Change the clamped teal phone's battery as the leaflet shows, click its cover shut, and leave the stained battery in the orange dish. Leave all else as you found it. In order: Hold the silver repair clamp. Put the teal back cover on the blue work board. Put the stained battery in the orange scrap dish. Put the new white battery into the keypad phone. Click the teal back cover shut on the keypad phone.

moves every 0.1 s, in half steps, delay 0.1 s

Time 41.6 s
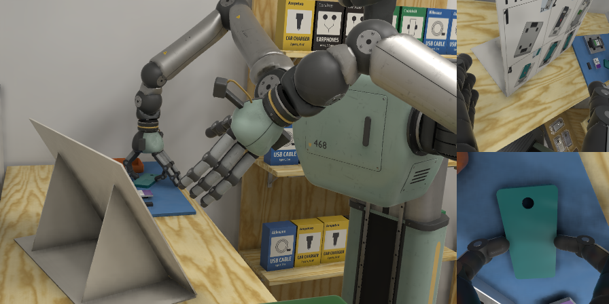C514 R444616652500600500598500479046t500465633i523593636m500529631r477596634e502495663 L492553472432562538511457590126t500576645i523426647m500426647r477426647e605538422

R502494500t500506495i500493504
R504488499t500505497i500496502m500492498r500497502
R502482500i500495502m500491497r500496502
R502478500
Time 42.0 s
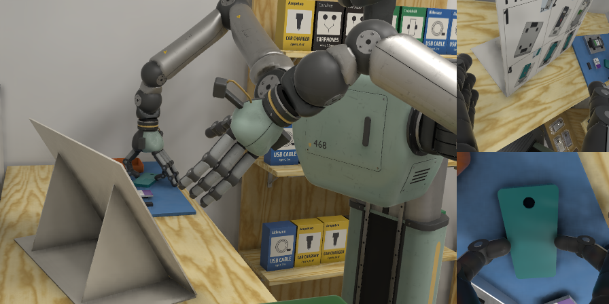C514 R445615652500600500598500479045t500467629i523586641m500530631r477590639e502494662 L492553472432562538511457590126t500576645i523426647m500426647r477426647e605538422

R502474500t500506498i500496502m500489496r500496502
R502474498i500497502r500494503
R502484498i500497502r500493503
R504494501
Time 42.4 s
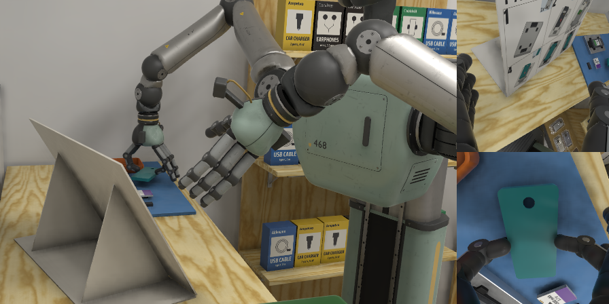C514 R444611652500600500598500479045t500467629i523582643m500530631r477586641e504492662 L492553472432562538511457590126t500576645i523426647m500426647r477426647e605538422

Ri500497501r500495502
hold
R500496498
R495492491503498507500
R488488484506492513500
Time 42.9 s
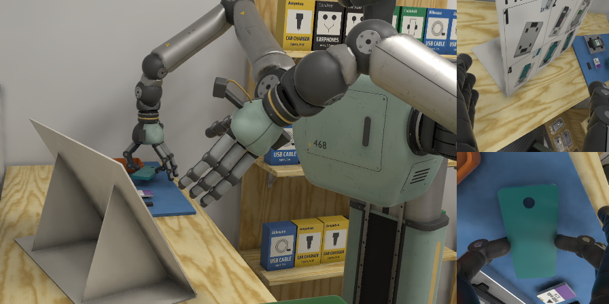C514 R444609651500600500598500479045t500467629i523578645m500530631r477578644e505491661 L492553472432562538511457590126t500576645i523426647m500426647r477426647e605538422

R480482475511486520500
R469478463514484525500
R461480453512480524500
R450484446511474522500
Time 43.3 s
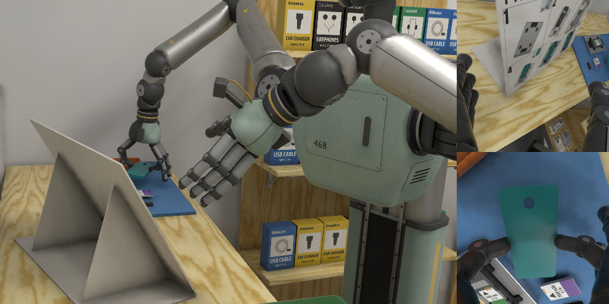C514 R439606646486599507598515488045t500467629i523577645m500530631r477578645e506489660 L492553472432562538511457590126t500576645i523426647m500426647r477426647e605538422

R439490436508470513500
R434492431504466503500
R439494440500470488500
R445492449497474479500
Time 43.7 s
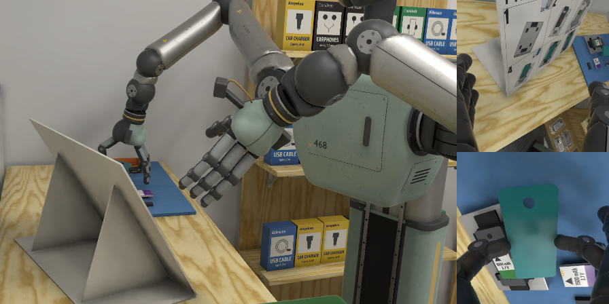C514 R426604633475596509596524511045t500467629i523578645m500530631r477578645e497491658 L492553472432562538511457590126t500576645i523426647m500426647r477426647e605538422

R458492461496482473500
R468492471495486469500
R475492476493488468500
R479494478492490472500
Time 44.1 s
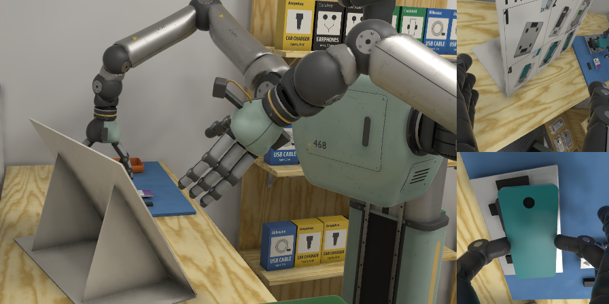C514 R416603624491599504597508525045t500467629i523578645m500530631r477578645e481496649 L492553472432563538511457590126t500576645i523426647m500426647r477426647e605538422

R486504486495492481500
R495516493498496489500
R500512498
hold
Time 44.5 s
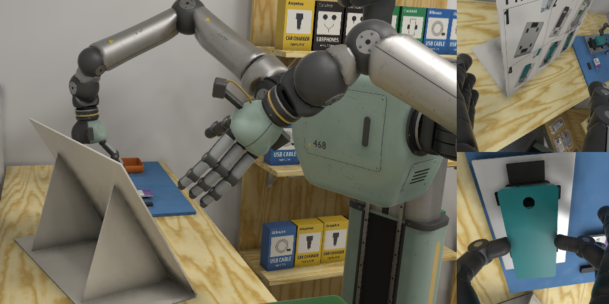C514 R412604620510600500594491532045t500467629i523578645m500530631r477578645e472499641 L492553472432563538511457590126t500576645i523426647m500426647r477426647e605538422

hold
hold
R502504498
R502512498500498502500
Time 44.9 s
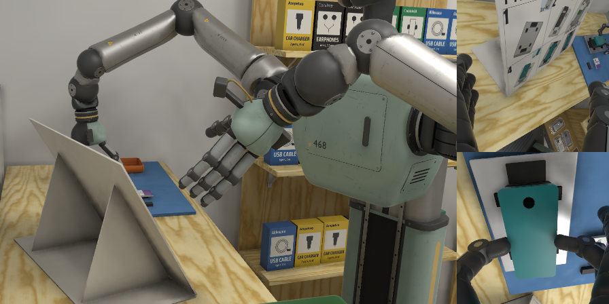C514 R412605620510600500594491532045t500467629i523578645m500530631r477578645e472499640 L492553472432562538511457590126t500576645i523426647m500426647r477426647e605538422

R502514500
R504510501
hold
R504498499500500500500
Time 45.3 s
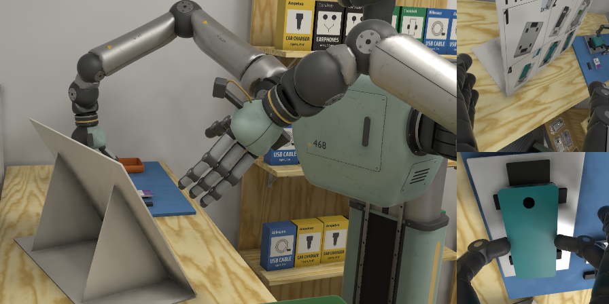C514 R412608620509600500594491532045t500467629i523578645m500530631r477578645e471501641 L492553472432562538511457590126t500576645i523426647m500426647r477426647e605538422

R505496497
R505498495
R503500494504500501500
R505502495508500503500
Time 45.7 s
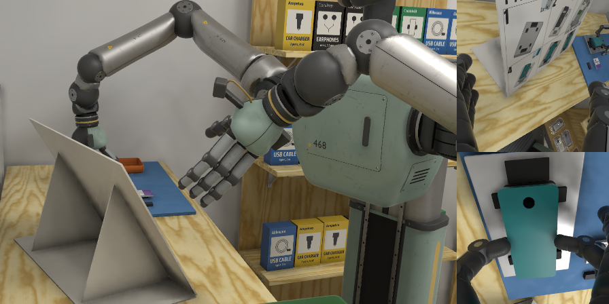C514 R412608620509600500594491532045t500467629i523578645m500530631r477578645e471501641 L492553472432562538511457590126t500576645i523426647m500426647r477426647e605538422

R509500497
R510498500502500502500
R510498500499500504500
R508500499497500508500
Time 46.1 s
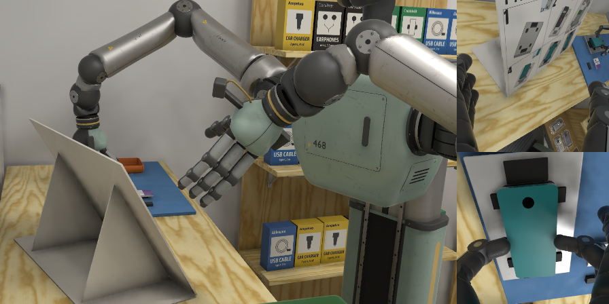C514 R413609619507600503594492532045t500467630i523578645m500530631r477578645e471500640 L492553472432562538511457590126t500576645i523426647m500426647r477426647e605538422

R506502499496500512500
R506502499496500512500
R504502499
R502502498
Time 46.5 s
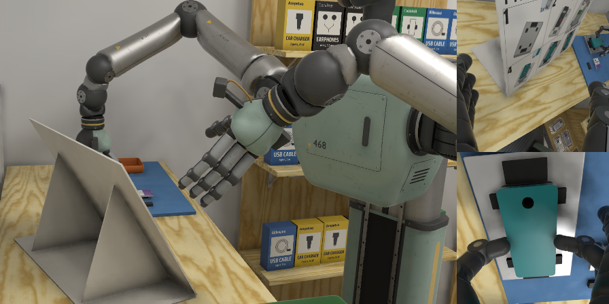C514 R413609620500600501595499532045t500467630i523578645m500529631r477578645e474501646 L492553472432562538511457590126t500576645i523426647m500426647r477426647e605538422

hold
R502500498
hold
hold
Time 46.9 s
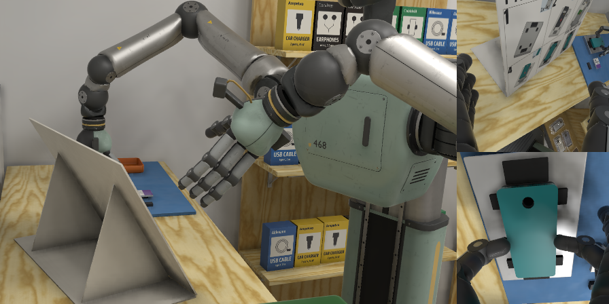C514 R413610620500600501595500532045t500467630i523578645m500530631r477578645e474501646 L492553472432562538511457590126t500576645i523426647m500426647r477426647e605538422

R502504498
R502508498
R504514499
R504522499
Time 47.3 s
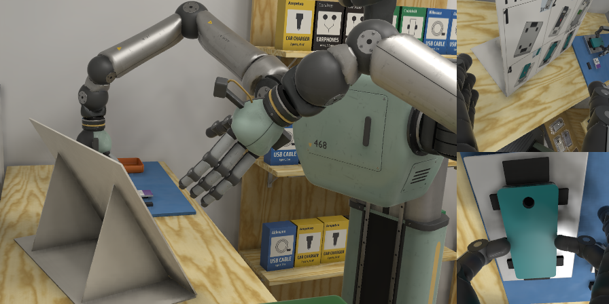C514 R413610620500600501595500532045t500467629i523578645m500530630r477578645e474501646 L492553472432562538511457590126t500576645i523426647m500426647r477426647e605538422

R504528499
R504530499
R504528499
R504524499
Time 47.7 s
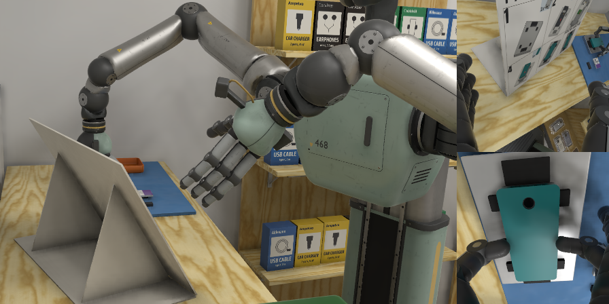C514 R413611620499600501595501532047t500467627i523578645m500531627r477578645e473502646 L493553472432562538511457590126t500576645i523426647m500426647r477426647e605538422

R504510501t500506500i500502500m500489500r500501500
R504488501
R504482501t500507499m500487497
R502480500
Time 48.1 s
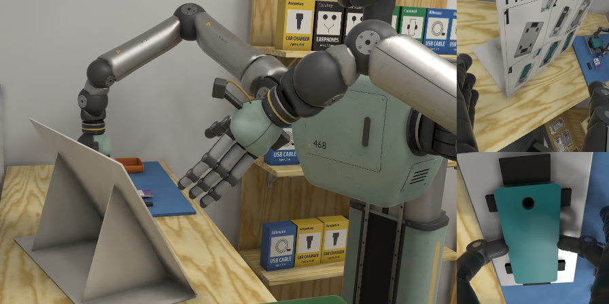C514 R413612619500600501595500532048t500466629i523580645m500531631r477579644e474502646 L492553472432563538511457590126t500576645i523426647m500426647r477426647e605538422

R502482500
hold
hold
hold
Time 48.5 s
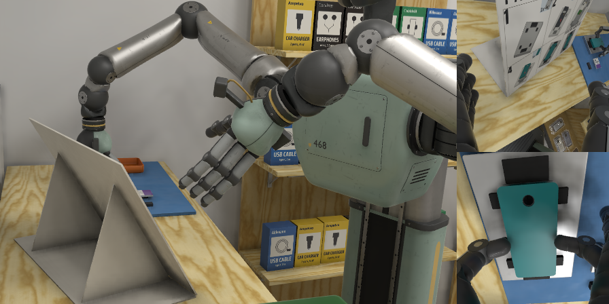C514 R413610619500600501595500532045t500467630i523580645m500530630r477579644e474501646 L492553472432562538511457590126t500576645i523426647m500426647r477426647e605538422

Rt500503499m500494498
R502496500t500500501m500499500
R502492500t500499501m500501500
R502490500t500499502
R504484501t500498502m500502500
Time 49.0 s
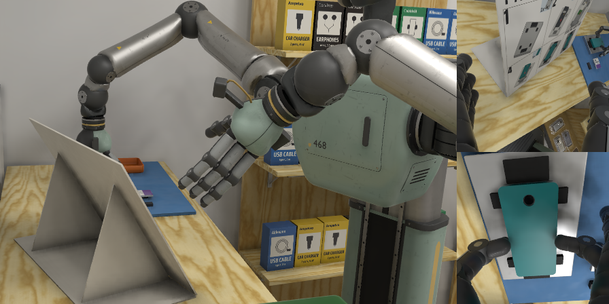C514 R413609619500600501595500532046t500467630i523580645m500531631r477579644e475501646 L492553472432562538511457590126t500576645i523426647m500426647r477426647e605538422

R504478501t500496505i500509495m500505505r500509495
R504468499t500492510i500514492m500508510r500516491
R506458499t500491512i500514492m500507512r500516490
R514446498501498506500t500489509i500512492m500510511r500514490
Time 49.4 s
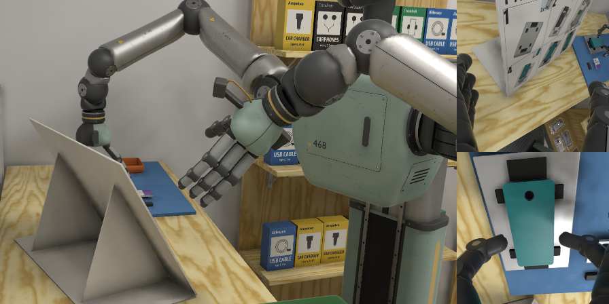C514 R413605619500600501595500532056t500463635i523587641m500536636r477587641e476499646 L492553472432562538511457590126t500576645i523426647m500426647r477426647e605538422

R525438496502498511500t500492505i500507494m500509507r500509493
R542432492503500517500t500496502r500506495
R554436490503500521500i500506495r500503497
R560438489502500525500r500502498
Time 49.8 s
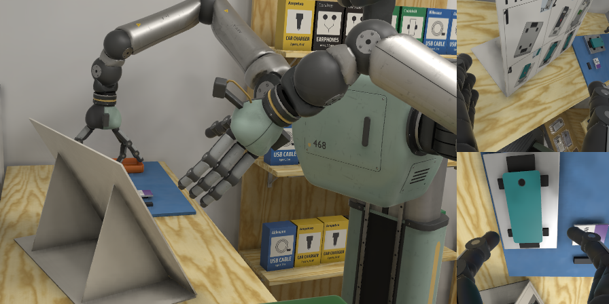C514 R419591618490599503594509532079t500451645i523598633m500548647r477601630e486491649 L492553472432562538511457590126t500576645i523426647m500426647r477426647e605538422

R556444491503500523500t500499500e576480532
R544456493503500519500e554500533
R529470494502500511500t500499500e528516531
R515484496501500504500e509514518
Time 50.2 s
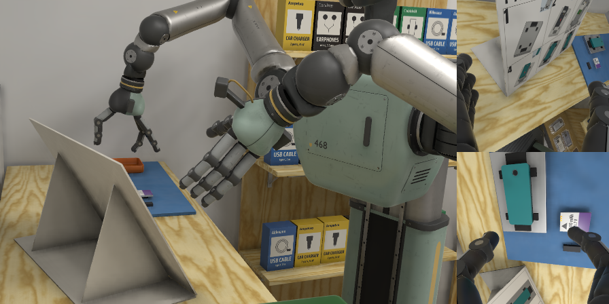C514 R430580616474596505592523533080t500450645i523603629m500548647r477602629e502487657 L492553472432562538511457590126t500576645i523426647m500426647r477426647e605538422

hold
R502498500500500500500
R504498501
hold
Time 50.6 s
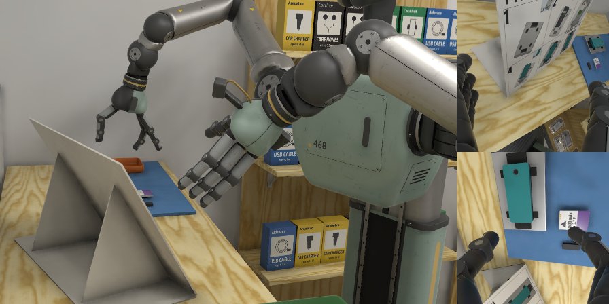C514 R430579616473596505591524533080t500450645i523603629m500548647r477602629e504489659 L492553472432562538511457590126t500576645i523426647m500426647r477426647e605538422

hold
hold
hold
hold
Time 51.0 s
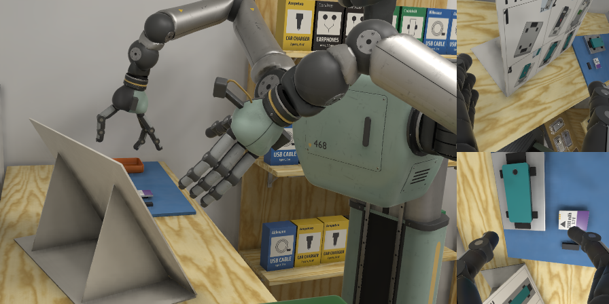C514 R430579616473596505591524533080t500450645i523603629m500548647r477602629e504489659 L492553472432562538511457590126t500576645i523426647m500426647r477426647e605538422

hold
hold
hold
hold
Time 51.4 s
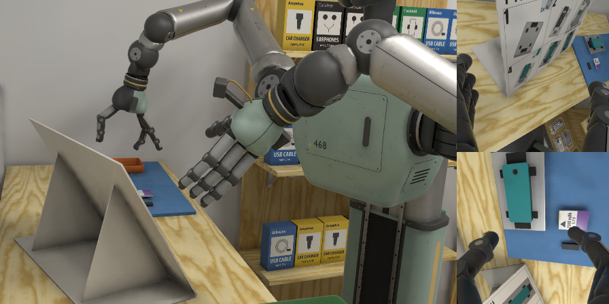C514 R430579616473596505591524533080t500450645i523603629m500548647r477602629e504489659 L492553472432562538511457590126t500576645i523426647m500426647r477426647e605538422

done
